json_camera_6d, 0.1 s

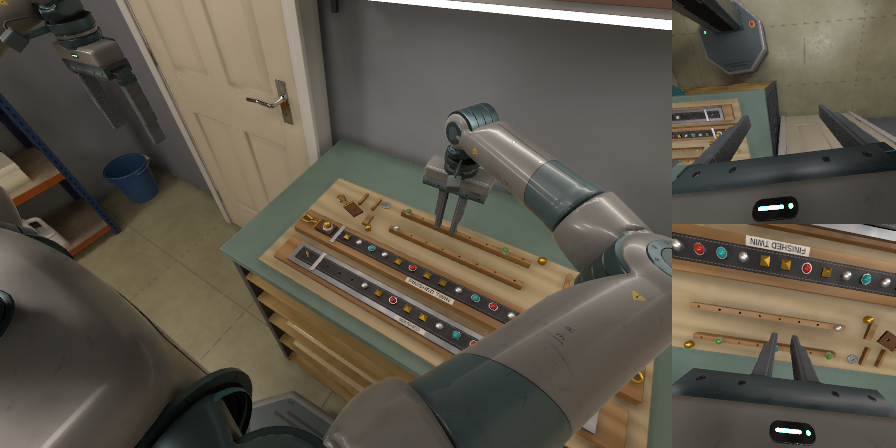R 258 3 763, 7 67 74, -82 -38 43, 25. L -413 -197 669, 8 67 74, -85 -33 40, 128. Base. Camera 666, -8 -66 -74
{"right": {"position": [0.258, 0.003, 0.763], "rotation": [-0.568, 0.636, -0.522, -0.820, -0.380, 0.428], "gripper": 0.025}, "left": {"position": [-0.413, -0.197, 0.669], "rotation": [-0.512, 0.666, -0.543, -0.855, -0.334, 0.397], "gripper": 0.128}, "base": [0.000, 0.000, 0.000]}

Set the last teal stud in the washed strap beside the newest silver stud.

{"right": {"position": [0.287, -0.008, 0.780], "rotation": [-0.566, 0.645, -0.513, -0.820, -0.378, 0.430], "gripper": 0.025}, "left": {"position": [-0.413, -0.197, 0.669], "rotation": [-0.512, 0.666, -0.543, -0.855, -0.333, 0.398], "gripper": 0.128}, "base": [0.000, 0.000, 0.000]}
